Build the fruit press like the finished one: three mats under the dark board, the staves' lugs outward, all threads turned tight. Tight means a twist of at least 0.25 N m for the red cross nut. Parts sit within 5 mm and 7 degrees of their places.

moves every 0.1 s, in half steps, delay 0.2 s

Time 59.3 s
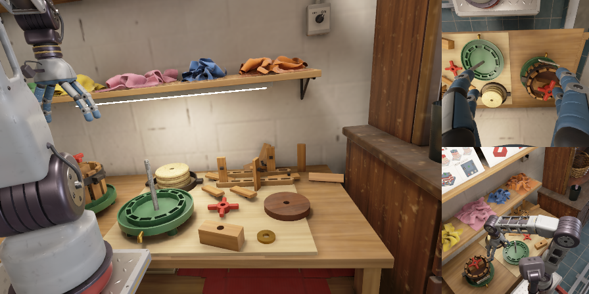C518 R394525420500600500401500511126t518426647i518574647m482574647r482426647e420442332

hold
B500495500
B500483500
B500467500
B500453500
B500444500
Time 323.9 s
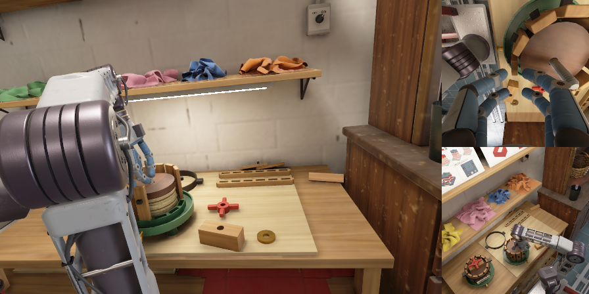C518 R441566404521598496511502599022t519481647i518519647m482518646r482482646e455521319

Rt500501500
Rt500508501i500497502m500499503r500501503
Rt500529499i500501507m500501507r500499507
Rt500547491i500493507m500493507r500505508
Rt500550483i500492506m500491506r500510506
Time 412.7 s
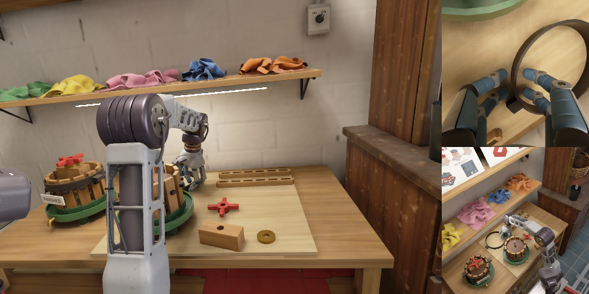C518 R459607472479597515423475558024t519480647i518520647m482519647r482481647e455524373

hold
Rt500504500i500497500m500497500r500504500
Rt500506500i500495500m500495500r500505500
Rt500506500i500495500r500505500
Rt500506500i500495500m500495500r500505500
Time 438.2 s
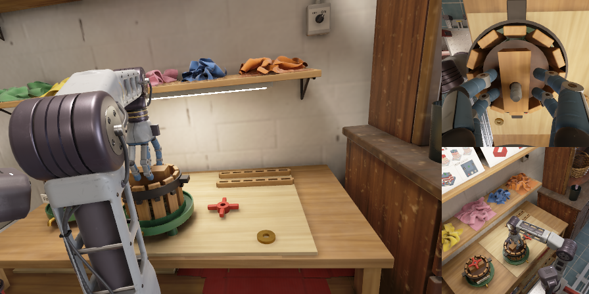C518 R439569424500600500511500599057t519464647i518536647m482536646r482464647e450519332

R500440500
R500454500
R500476500
hold
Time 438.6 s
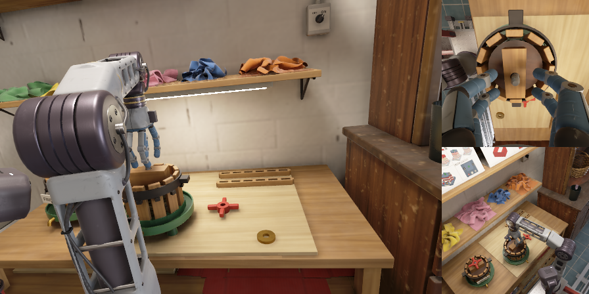C518 R439558424500600500511500599056t519464647i518536647m482536646r482464647e450519334

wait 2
Rt500498500i500502500m500502500r500498500
Rt500489502i500511502m500511502r500489502
Rt500478503i500524503m500524503r500475503
Rt500468500i500532500m500532500r500468500
Ri500527498m500527498r500473498
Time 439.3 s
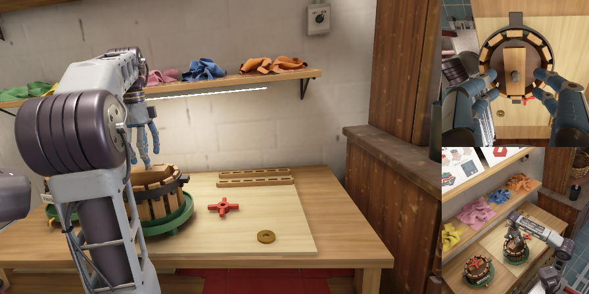C518 R439557424500600500511500599069t519458648i518542648m482542648r482458648e449519334

Rt500483497r500484497
Ri500507498r500493498
hold
hold
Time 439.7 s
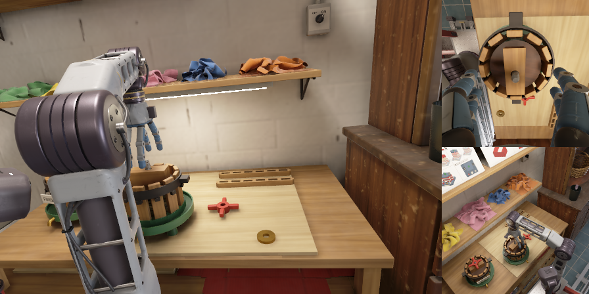C518 R439557424500600500511500599126t519428647i518573647m482572647r482427647e449519334

hold
R527512492499504498500t500507500i500497500m500497500r500503500
R555524483499510498500t500510500i500493500m500494500r500507500
R584530475496522498500t500512500i500490500m500491500r500510500
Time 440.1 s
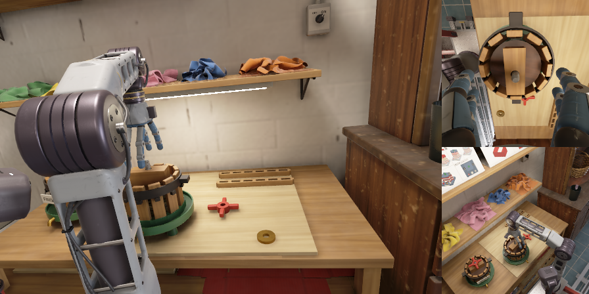C518 R439557424500600500511500599126t519426647i518574647m482573647r482426647e449519334

R600530472493534498500t500510500i500490500m500490500r500510500
R609534471492540496500t500507500i500490500m500490500r500510500
R608540466495544497500t500505500i500489500m500490500r500511500
R604548462496542498500t500504500i500489500m500490500r500511500
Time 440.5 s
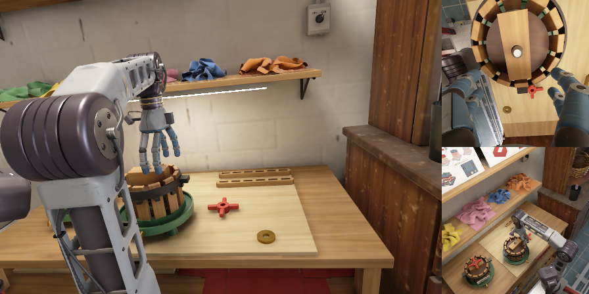C518 R457564419501600496528504596106t519440647i518562647m482562647r482438647e448519329

R599556458497540500500t500505500i500489500m500490500r500510500
R595564456498538501500t500506500i500489499m500490500r500510499
R591570454501536502500t500507500i500489494m500490496r500511495
R590572455503536500500t500508500i500489490m500489492r500511491
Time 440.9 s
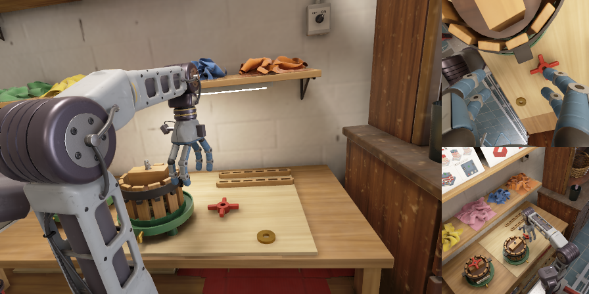C518 R477574411499600493554506584087t519446647i518549647m482550647r482450647e444519328

R587570455502536499500t500508498i500489486m500489488r500511487
R588570457502536496500t500508494i500496493m500494491r500504493
R591570457503536495500t500508491i500496493m500496493r500503493
R589572458503536495500t500509489m500497495r500502496
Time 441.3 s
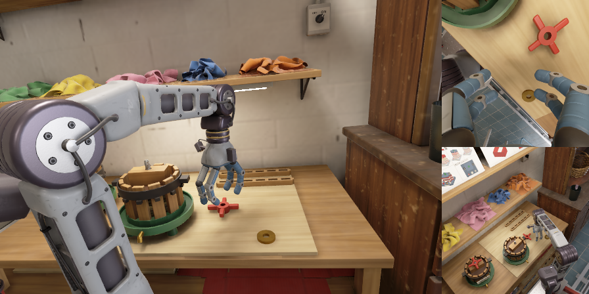C518 R495588402496600495574506567062t519456646i518534635m482536638r482465636e442519330

R586570461504536495500t500504494
R568564470502528493500t500503495r500501498
R547554479501520494500t500502496m500500499
R524532489500510497500t500504499i500498500m500497499r500503499
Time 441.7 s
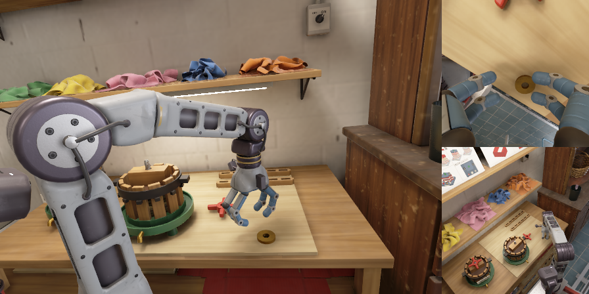C518 R512602394498600499588503547051t519465635i518532631m482532632r482468631e445519336

Rt500505501i500491498m500491497r500509497
Rt500501499i500501500m500501500r500499500
Rt500499497
R498502501i500505501m500505501
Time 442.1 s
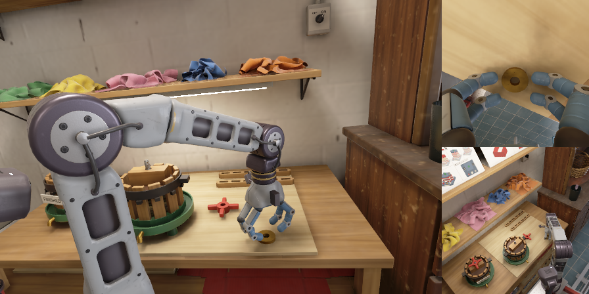C518 R517608392499600499591501541042t519469634i518527630m482527630r482473629e446519337

R498512501500500497500r500498501
R497524502
R498530501
R498528501
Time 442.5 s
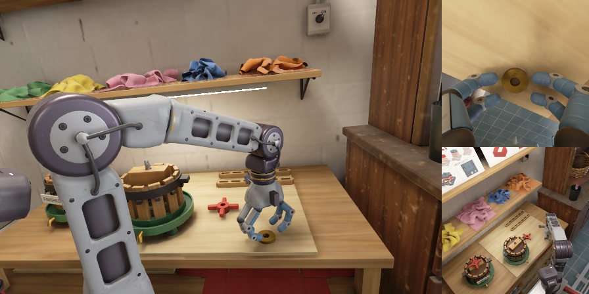C518 R517609392500600500591500541048t519468631i518532630m482532631r482468631e446519337

R500516500
hold
R500504500
hold
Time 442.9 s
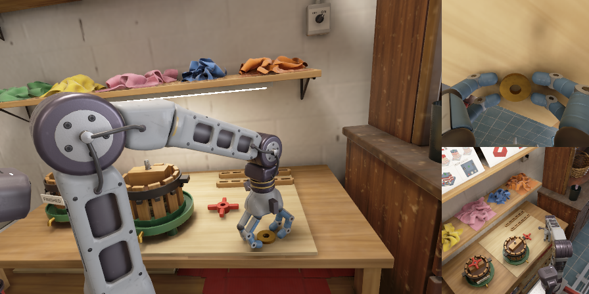C518 R516613392501600500591500541048t519468630i518532630m482532630r482468630e447519338

Rt500502500i500498500m500498500r500502500
Rt500505500i500495500m500495500r500505500
hold
Rt500504500i500495500m500495500
Rt500505500i500495500m500495500r500505500
Ri500495500m500495500r500505500
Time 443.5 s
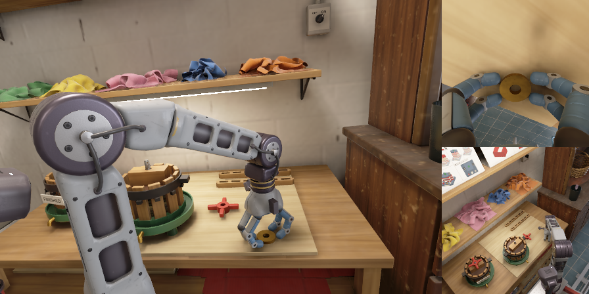C518 R517613392501600500591500541040t519472630i518528630m482528630r482471630e447519338

Ri500495500m500495500
Rt500502500i500495500m500495500r500505500
Rt500502500i500500501m500500501r500500501
Rt500498500i500499500m500499500
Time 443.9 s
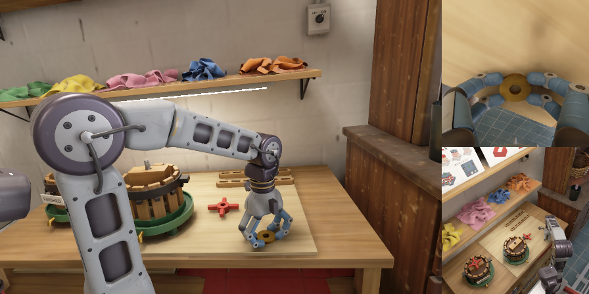C518 R517613392501600500591500541032t519476631i518524630m482524631r482475630e447519338

Rt500500499i500496499m500496499r500504499
Rt500501499i500494498m500494498r500506498
hold
hold
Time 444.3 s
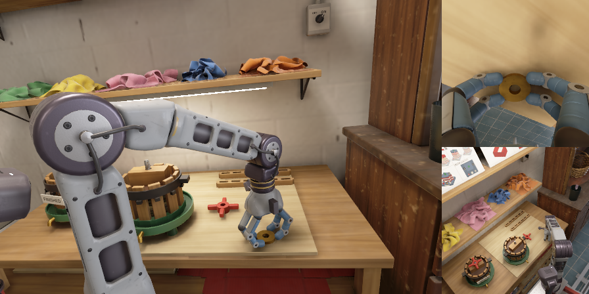C518 R517614392501600500591500541031t519475630i518523630m482523630r482475630e447519338

R500492500t500504499i500492497m500492497r500509497
R498480501t500507497i500488495m500488495r500513495
R491464505500498500500
R477452510500494500500
R456438519500484500500
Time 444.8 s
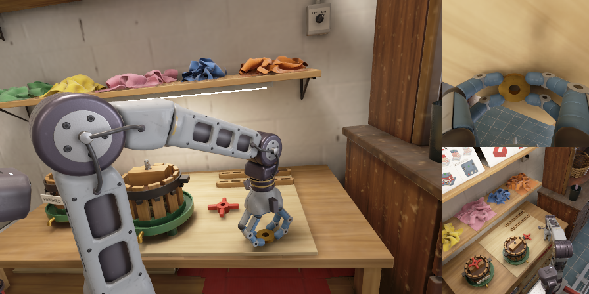C518 R516611392500600499591500541031t519476630i518522630m482522630r482475630e446519337

R435432528501476502500
R422430533501472502500
R416434535501470502500
R416434535502468503500
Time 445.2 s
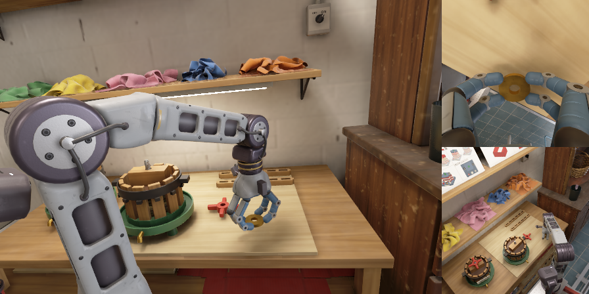C518 R506599396500600500585500552031t519476630i518522630m482522630r482475630e440519330

R417434537505466503500
R416436538505464504500
R414438536505464503500
R414438536505464503500
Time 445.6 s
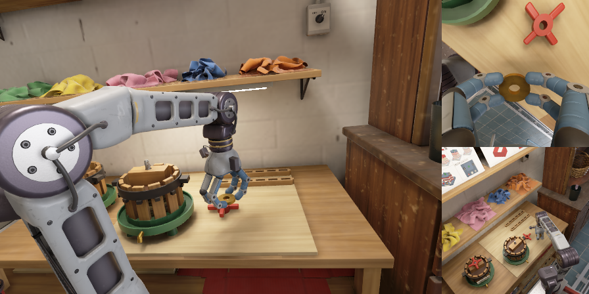C518 R489585404500600502571499570031t519476630i518522630m482522630r482475630e439520323

R413438538507464502500
R411440539506462501500
R411444539503462500500
R408448539500464500500
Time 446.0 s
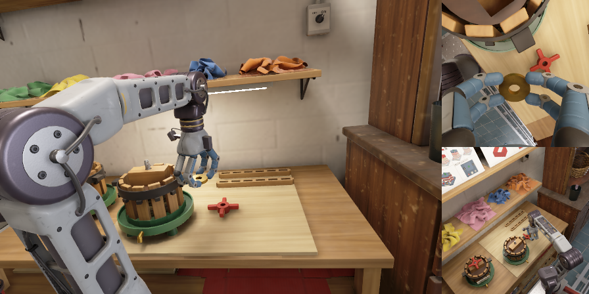C518 R472573411498600505551496586031t519476630i518522630m482522630r482475630e443520320

R406452538499466498500
R403458538496466498500
R404466537493466498500
R422486530493472498500
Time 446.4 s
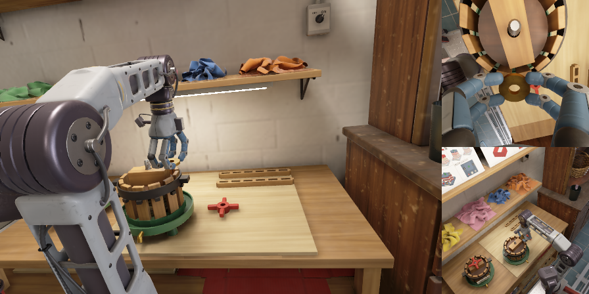C518 R453562418499600505528496596031t519476630i518522630m482522630r482475630e448519326

R444504523496482498500
R470508511497490500500
R488504504
hold
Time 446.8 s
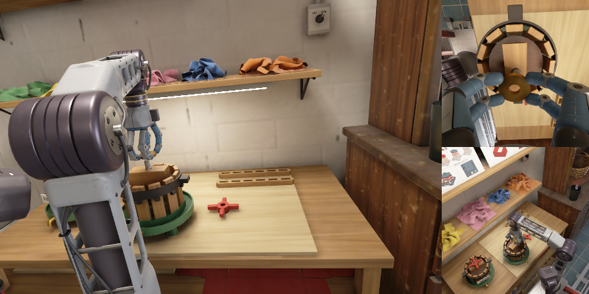C518 R439560424500600500511500599031t519476630i518522630m482522630r482475630e450519333

hold
hold
hold
R503510500
R504520502
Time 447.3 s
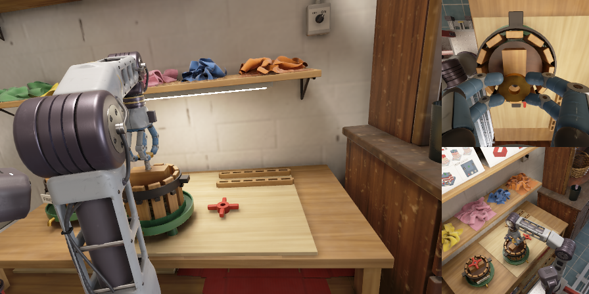C518 R438560424500600500510500599031t519476630i518522630m482522630r482475630e450519333

R504526502
R501526502
R500530500
R500530500
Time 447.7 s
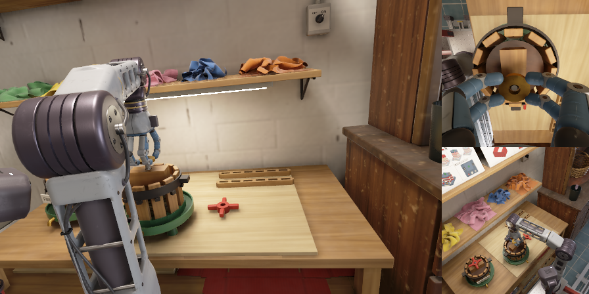C518 R439565424500600500510500599031t519476630i518522630m482522630r482475630e450519333

R500520500
hold
hold
hold
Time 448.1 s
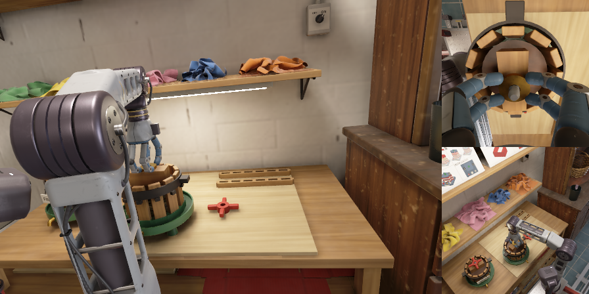C518 R439569424500600500510500599031t519476631i518522631m482522631r482475631e450519332

Rt500504499i500494498m500494498r500507498
Rt500500501i500499500m500499500r500501500
Rt500499500i500501500m500501500r500499500
hold
Rt500498500i500501500m500501500r500499500
Rt500498500i500501500m500502500r500499500
Rt500495500i500506500m500506500r500495500
Ri500507500m500506500r500495500
Ri500505500
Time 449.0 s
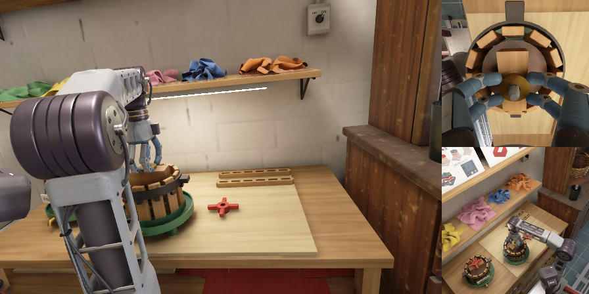C518 R439569424500600500510500599036t519473631i518525631m482525631r482472631e450519332

Rr500499500
Rr500501500
hold
R500490500
R500468500
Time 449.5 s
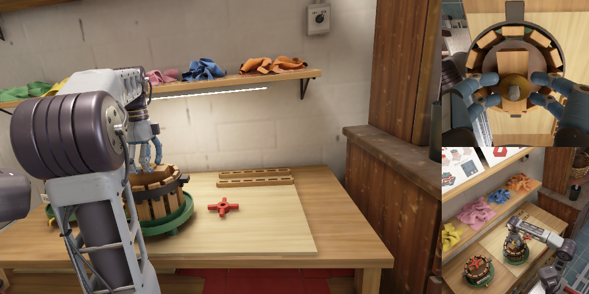C518 R439569424500600500510500599044t519469631i518530631m482530631r482469631e450519332

R500452500
R500450500
R501462502
R501480502
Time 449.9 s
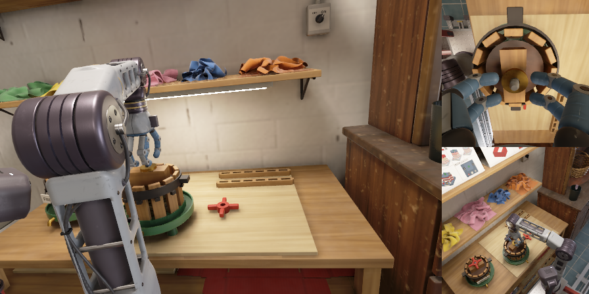C518 R439561424500600500510500599044t519469631i518530631m482530631r482470631e450519333

hold
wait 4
Rt500496505i500506505m500505505r500495505
Rt500483514i500519514m500519514r500482514
Rt499471516i500534516m500534516r500466516
